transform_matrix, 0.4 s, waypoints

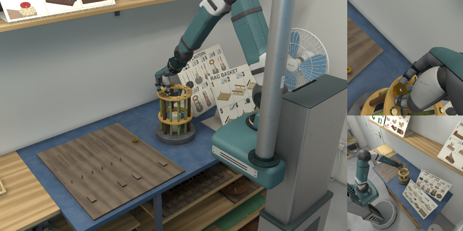R 577 32 1096, 0 0 -100, 100 3 0, 10, tips 9 29 124, 17 63 126, 7 45 69. Base. Camera -541 906 1764, 67 -56 -48, -65 -76 -2
matrix: -0.032 0.999 0.002 0.577 0.999 0.032 0.000 0.032 0.000 0.002 -1.000 1.096; gripper: 0.010; thumb: 0.009 0.029 0.124; index: 0.017 0.063 0.126; middle: 0.007 0.045 0.069
base: 0.000 0.000 0.000

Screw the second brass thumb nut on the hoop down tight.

matrix: -0.045 0.999 0.003 0.577 0.999 0.045 0.002 0.031 0.002 0.003 -1.000 1.096; gripper: 0.018; thumb: 0.014 0.023 0.124; index: 0.016 0.068 0.126; middle: 0.007 0.045 0.068
base: 0.001 0.000 0.000
